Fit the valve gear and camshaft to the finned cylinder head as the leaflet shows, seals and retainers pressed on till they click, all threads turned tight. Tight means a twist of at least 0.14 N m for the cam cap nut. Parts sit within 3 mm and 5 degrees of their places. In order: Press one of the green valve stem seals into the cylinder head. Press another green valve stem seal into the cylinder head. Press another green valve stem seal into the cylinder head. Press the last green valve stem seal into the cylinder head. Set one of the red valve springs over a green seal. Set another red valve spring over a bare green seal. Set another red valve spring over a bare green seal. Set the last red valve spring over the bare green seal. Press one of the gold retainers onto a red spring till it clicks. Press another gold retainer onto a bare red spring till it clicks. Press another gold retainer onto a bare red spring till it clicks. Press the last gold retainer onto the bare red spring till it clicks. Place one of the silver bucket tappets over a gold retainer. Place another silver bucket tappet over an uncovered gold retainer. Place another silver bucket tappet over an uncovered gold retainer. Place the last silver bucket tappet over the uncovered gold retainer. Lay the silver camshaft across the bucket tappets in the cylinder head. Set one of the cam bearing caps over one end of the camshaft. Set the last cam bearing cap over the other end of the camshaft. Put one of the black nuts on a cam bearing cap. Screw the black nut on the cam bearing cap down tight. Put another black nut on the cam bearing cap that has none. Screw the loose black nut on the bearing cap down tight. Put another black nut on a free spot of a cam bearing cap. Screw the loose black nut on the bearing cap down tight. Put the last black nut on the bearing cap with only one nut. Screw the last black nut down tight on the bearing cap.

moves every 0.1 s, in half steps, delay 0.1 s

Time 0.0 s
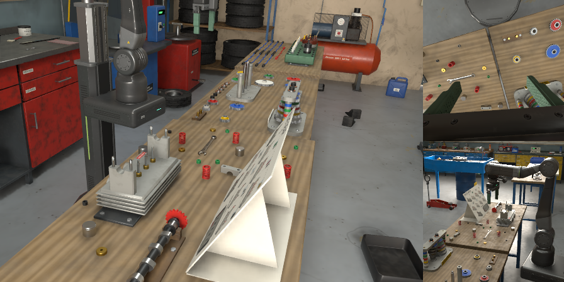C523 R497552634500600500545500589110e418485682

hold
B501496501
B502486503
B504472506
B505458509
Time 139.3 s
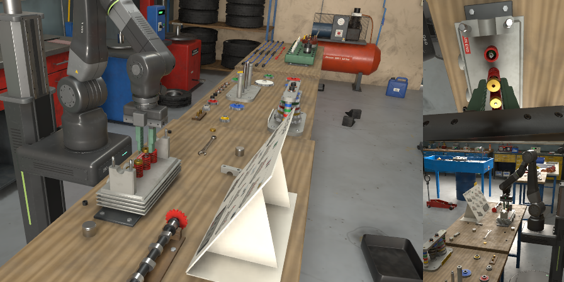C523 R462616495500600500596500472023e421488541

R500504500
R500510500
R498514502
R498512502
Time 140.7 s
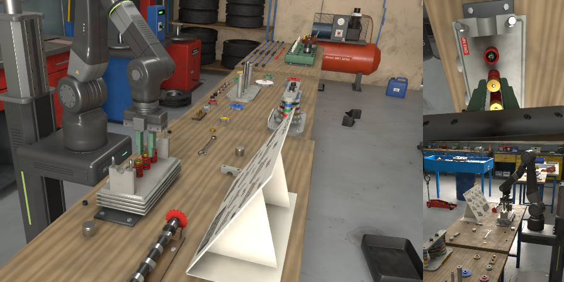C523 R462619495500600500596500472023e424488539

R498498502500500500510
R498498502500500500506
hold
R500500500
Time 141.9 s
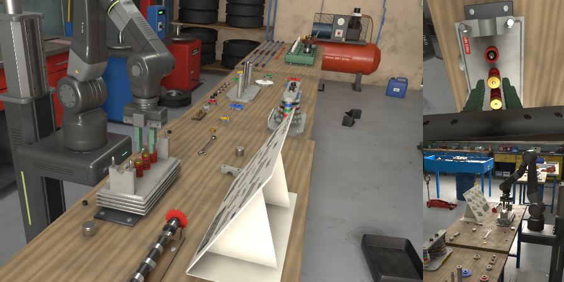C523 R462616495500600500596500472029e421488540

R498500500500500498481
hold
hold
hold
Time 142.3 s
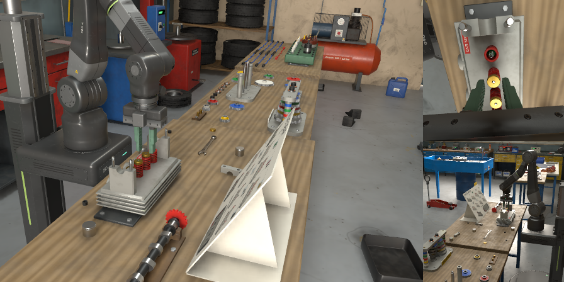C523 R461616495500600500596500472029e421488540

hold
hold
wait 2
R500510502
R500520502
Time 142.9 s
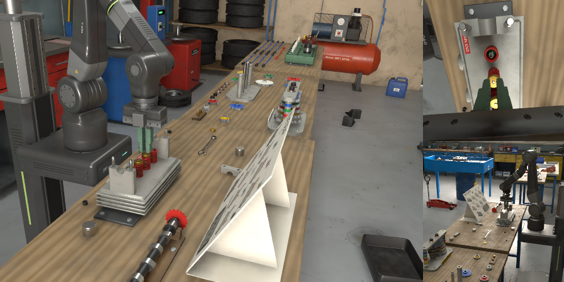C523 R461616495500600500596500472010e421488540

R500524502
R500524500
R498526500
R498522500
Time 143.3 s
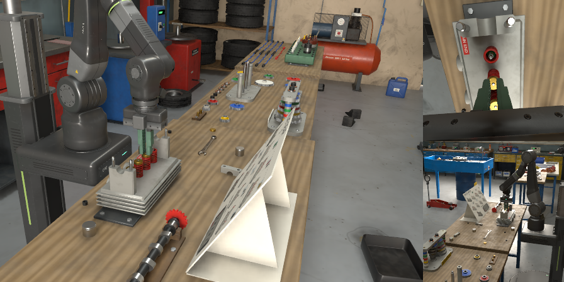C523 R462618495500600500596500472010e423488539

R500508500
R500494502
R498490502
hold
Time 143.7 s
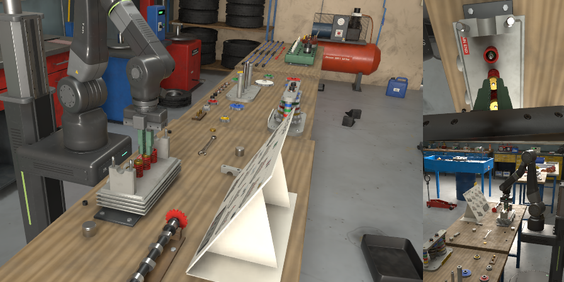C523 R462617495500600500596500472010e422488540

hold
hold
R500478500
R502456504500500500532
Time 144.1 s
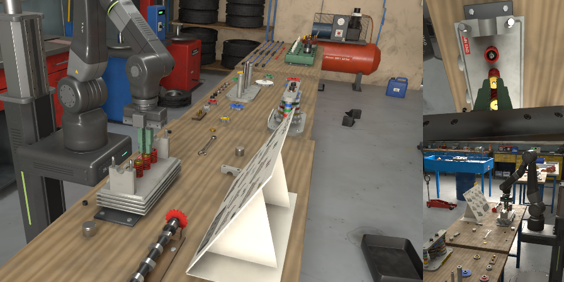C523 R461617495500600500596500472010e420487541

R513440530
R524436559
R534444583
R541460597
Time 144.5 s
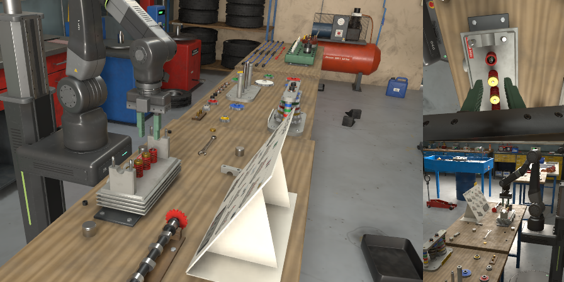C523 R464606501500600500596500472042e412486547

R545482605
R545498607
R545512607
R545520609
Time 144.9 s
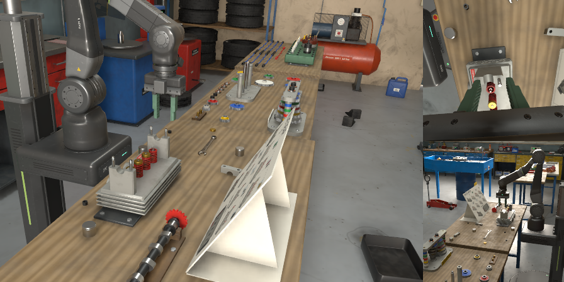C523 R473601522500600499596500472042e406485552

R545526607
R545530605
R545534605
R545534605
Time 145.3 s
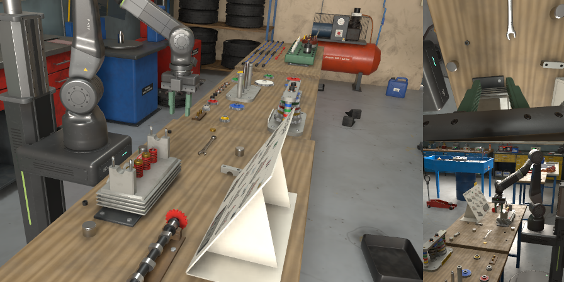C523 R484606547500600499596500472042e417486556

R545534605
R543534605
R545534605
R545534605
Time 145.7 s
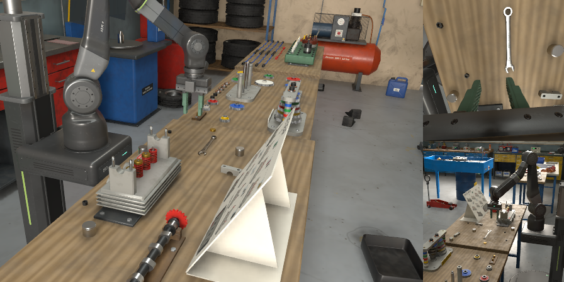C523 R493613569500600499596500472042e430490564

R545536603
R543534603
R543534605
R543534603
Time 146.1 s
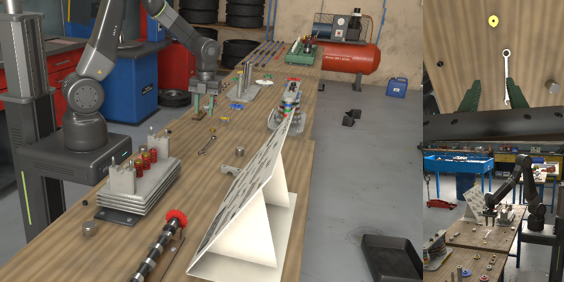C523 R503620591500600499596500472042e442496577

R541538593
R534540577
R519542545
R506540516
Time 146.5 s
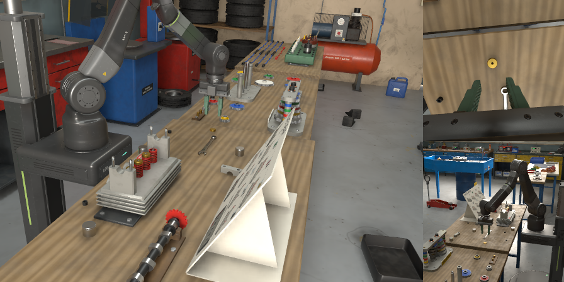C523 R510627609500600499596500472042e449502586

R500526502
R498508500500500500500
hold
hold
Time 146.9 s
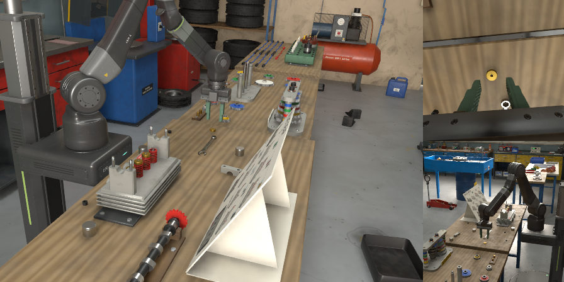C523 R511633611500600500596500472042e453505590

R498500498
hold
R498500496
hold
R498498496
hold
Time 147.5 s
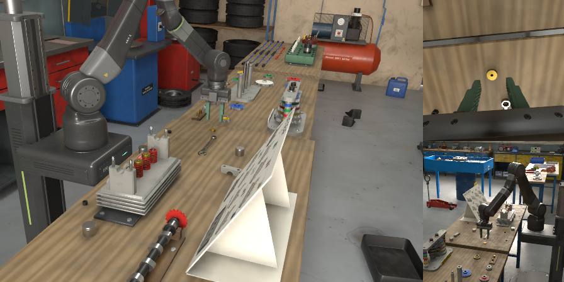C523 R511633611500600500596500472042e453505589

hold
hold
R496512500
R494528500
R494538500
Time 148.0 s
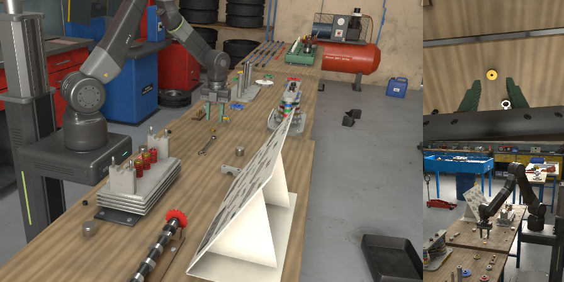C523 R511635611500600500596500472042e454507591

R496538500
R496536500
R498528498
R498514498
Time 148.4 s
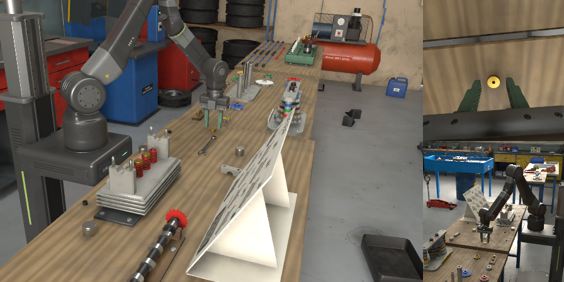C523 R510643611500600499596500472042e458510594

hold
R498498498
R498498498500500500460
R498498498500500500460
R498498500500500500460
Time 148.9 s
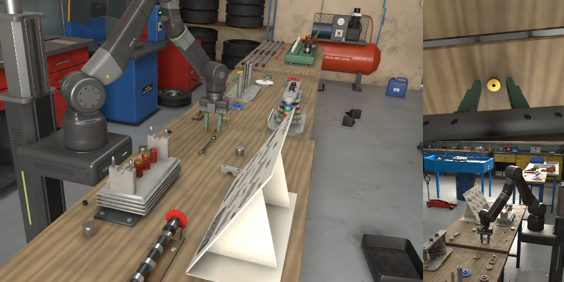C523 R510644611500600499596500472042e458511594

hold
R500500498502500500465
R500500498
hold
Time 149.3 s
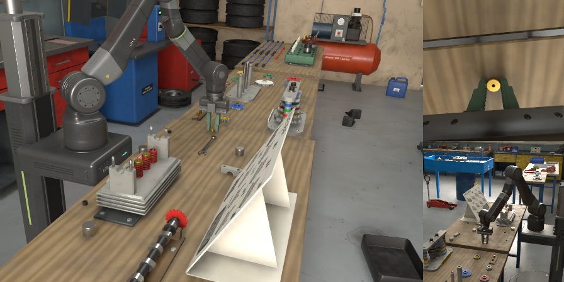C523 R510644611500600500596500472023e458511594

hold
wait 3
R498478500
R496456494
R487438472
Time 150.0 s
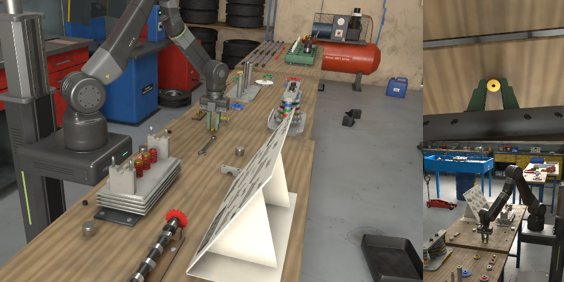C523 R510641611500600500596500472023e458510593

R476432445
R466438421
R457452405
R455460399498500500500
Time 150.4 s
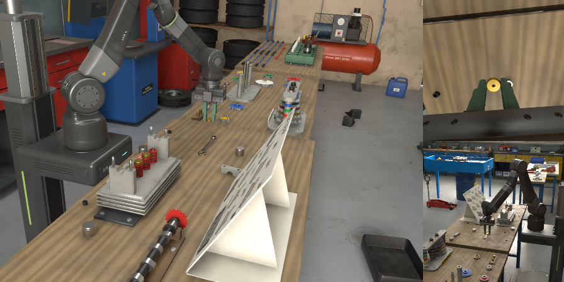C523 R505629598500600501596500472023e448501583

R455460399
R455460397
R455460397
R455462397
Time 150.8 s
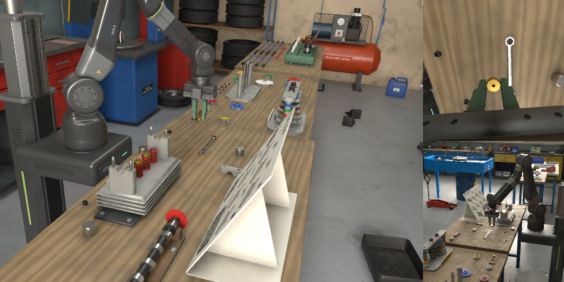C523 R495620577500600500596500472023e437492569

R455462399
R455460399
R457460399
R457460397
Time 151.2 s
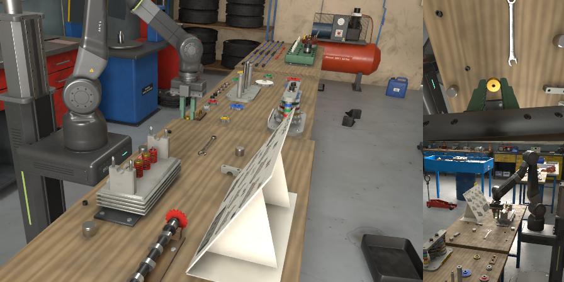C523 R486612555500600501596500472023e423487558

R457460397
R455462397
R457462397
R457464397
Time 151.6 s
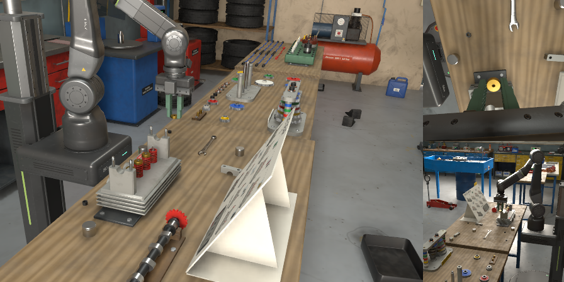C523 R476604534500600501596500472023e410485553

R457470397
R459494401
R463522411
R474552437
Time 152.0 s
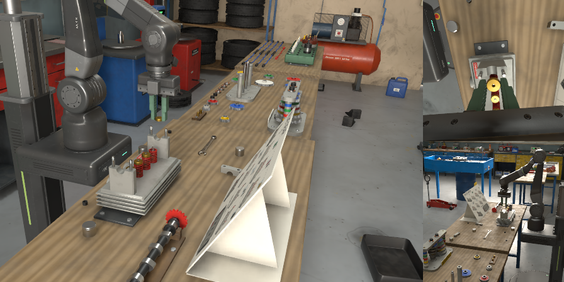C523 R467601513501600501596500472023e405485552

R485570462
R495566482
R500550494
R500526500
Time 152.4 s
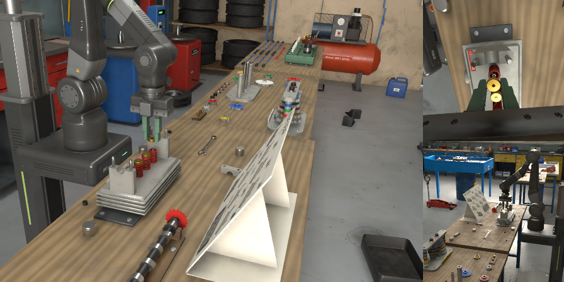C523 R464614506500600500596500472023e416486546

hold
R500500502
hold
hold
hold
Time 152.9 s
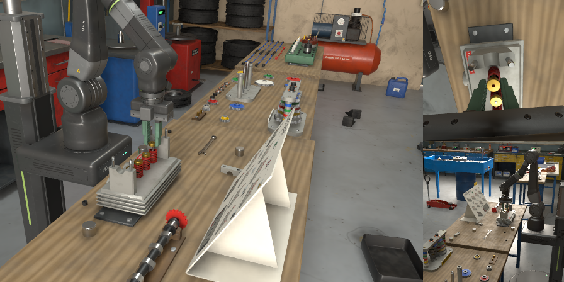C523 R465616506500600500596500472023e419487545

hold
R502498502
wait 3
R498506500
R498512500
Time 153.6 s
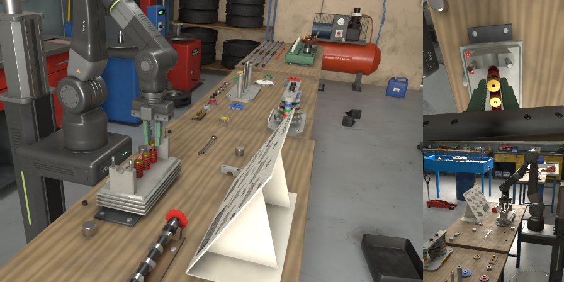C523 R465616506500600500596500472023e419487545

R498514500
R498512502
hold
R500502500
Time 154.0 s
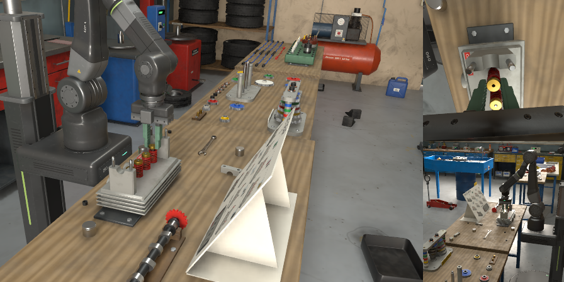C523 R465618506500600500596500472023e421487544

hold
hold
R498500502
R498502502
R500502500
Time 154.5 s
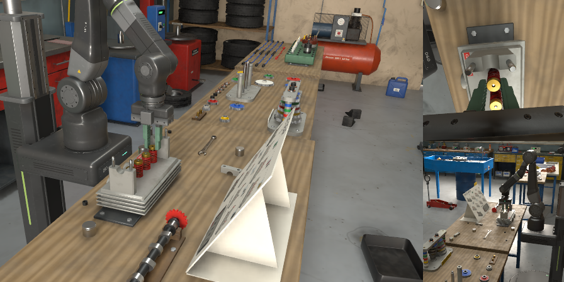C523 R465619506500600500596500472023e422487544

hold
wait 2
R498500502500500500510
R498500502500500500506
R500500500
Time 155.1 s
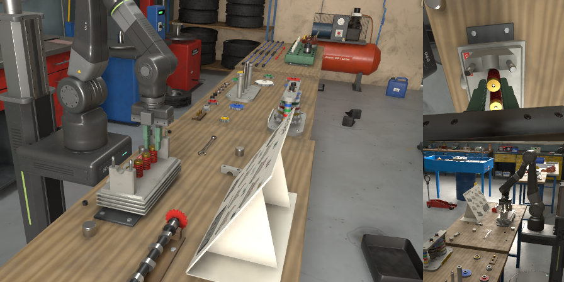C523 R465619506500600500596500472023e422487544

hold
R500496500
R498490500
R500486500
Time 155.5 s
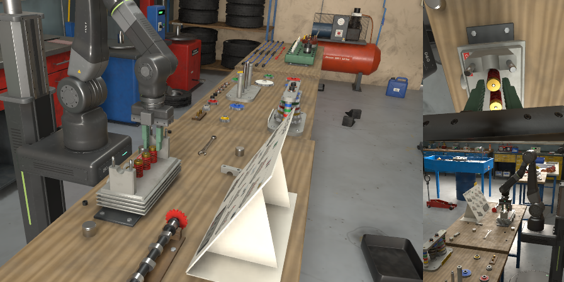C523 R465619506500600500596500472029e422487544

R500486500
R500488502
hold
hold
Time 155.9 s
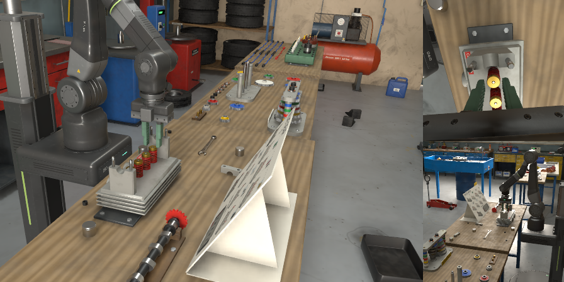C523 R465616506500600500596500472029e419487545

R500500500500500500481
hold
hold
hold
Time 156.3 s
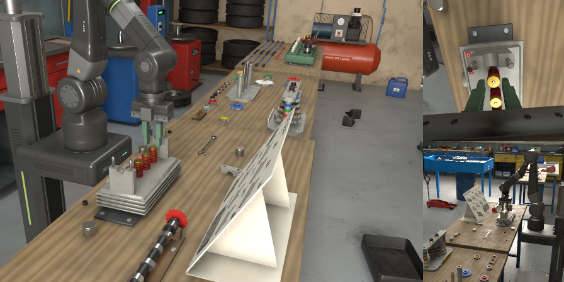C523 R465616506500600500596500472016e419487545

hold
hold
R500510500
R500520500
R498524500
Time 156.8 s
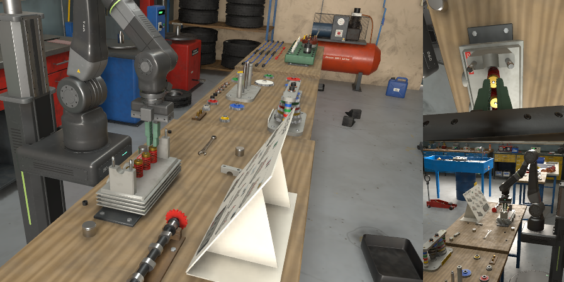C523 R465617506500600500596500472009e420487545

R500524500
R500524500
R500522500
R500508500
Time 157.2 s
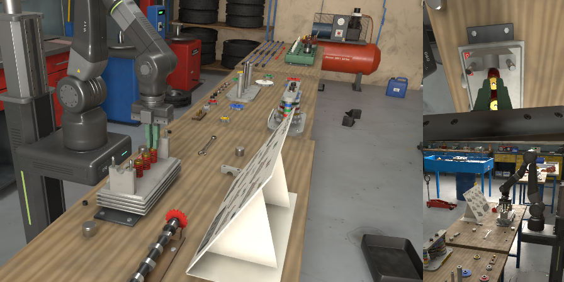C523 R465618506500600500596500472009e422487544

R500494500
R500490500
hold
R498496502
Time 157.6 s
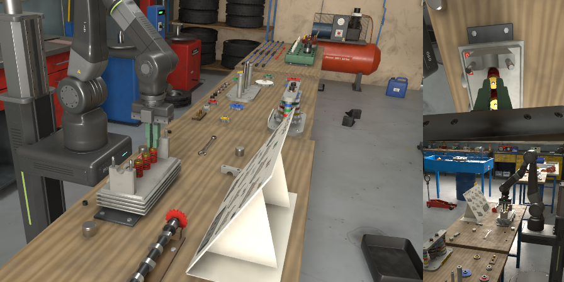C523 R465617506500600500596500472009e420487544

hold
R500496500
R500480500
R498460494500498500540
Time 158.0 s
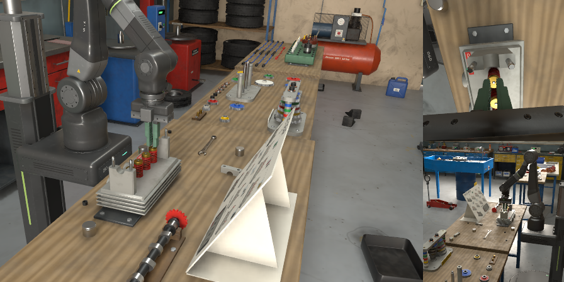C523 R465617506500600500596500472009e420487545

R485450466500490500540
R474450435500478500540
R465458413500470500540
R461466403500468500540
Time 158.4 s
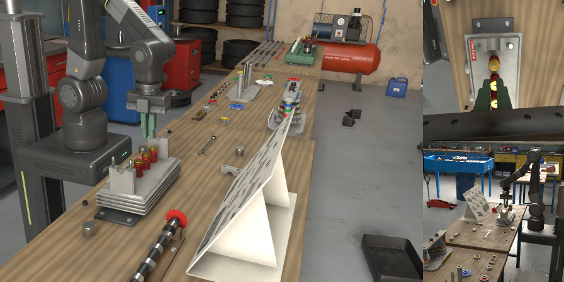C523 R462607499500600500598500479009e413486546

R459470397500466500522
R459472395500464502500
R457478395498462502500
R459488393498462500500
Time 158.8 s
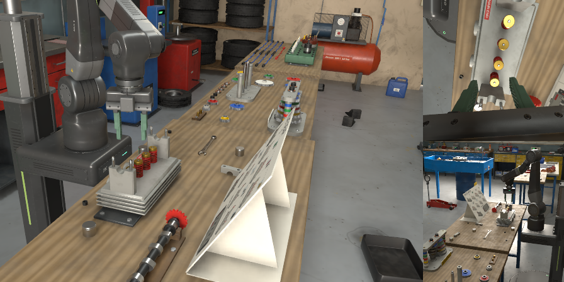C523 R454600478501600501600499504053e414487541

R459502393498462500500
R459518397498464502500
R463542407498472502500
R468566419498478500500
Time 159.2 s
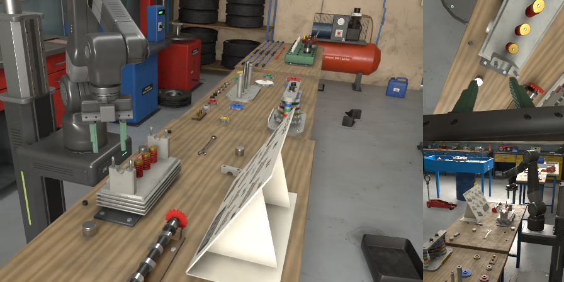C523 R444601453500600501594500533053e419491523

R474584433498480500500
R478590445498482500500
R485586462500488502500
R491578480500492502500
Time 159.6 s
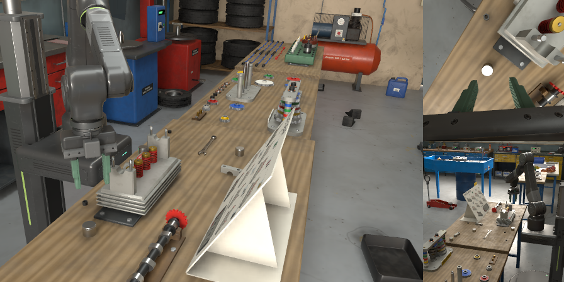C523 R439616440501600500589499545053e423497509

R496562492498496500500
R498546500
R498526502
hold
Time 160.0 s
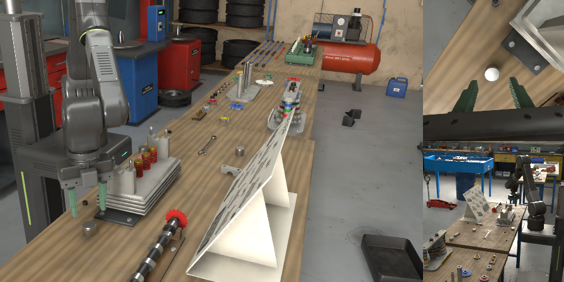C523 R438630437500600500588500548053e427503499

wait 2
R500498502
hold
R500498504
hold
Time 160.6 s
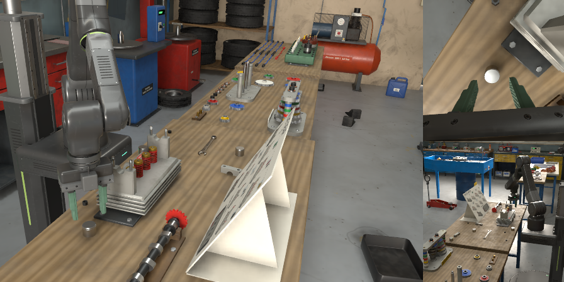C523 R438631437500600500588500548053e427504498

hold
R500498502
hold
R500500502
R496512502
R494528500
R494536500
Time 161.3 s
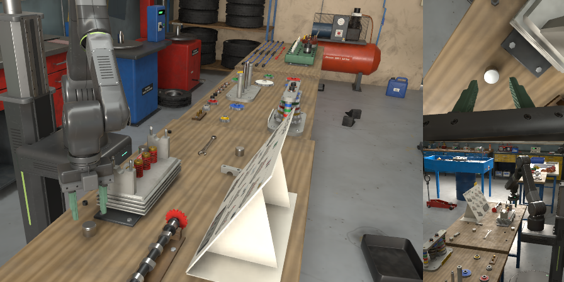C523 R437633438500600500588500548053e428505496

R496536502
R498534504
R500528502
R500516502
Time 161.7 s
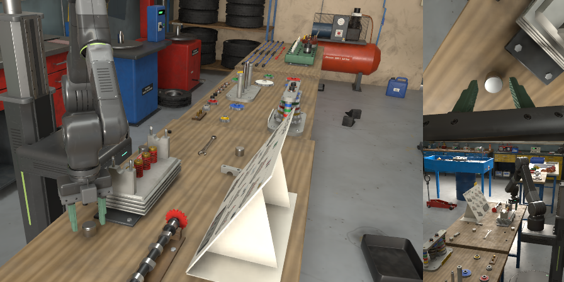C523 R437640438500600500588500548053e429508493

hold
hold
R500498502500500500460
R500500502500500500460
R498500502500500500460
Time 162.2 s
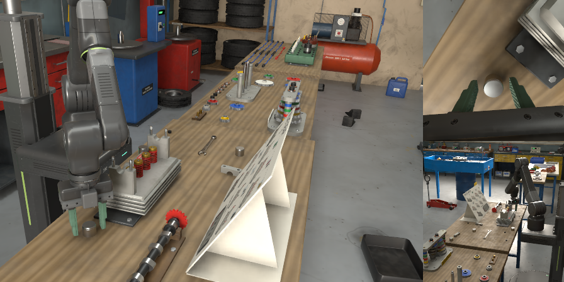C523 R437642438500600500588500548053e430509492

R498498502
R500498502500500500467
R500498502
hold
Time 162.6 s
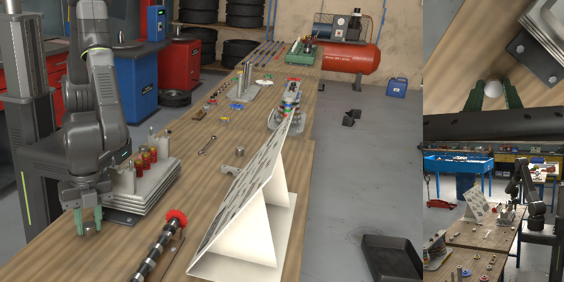C523 R437643438500600501588500548031e430509492

hold
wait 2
R500480502
R500456502
R502428508498504500500
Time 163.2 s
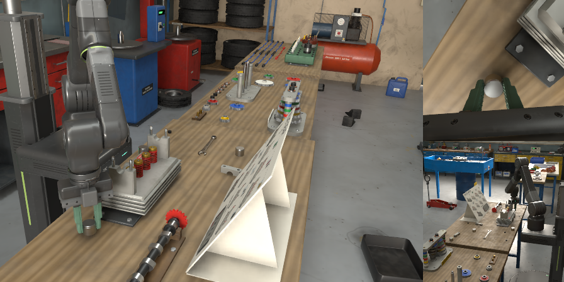C523 R437640438500600501588500548031e429508492

R507412518500510500500
R515402532500518500500
R521402543500526500500
R523402549500532500500
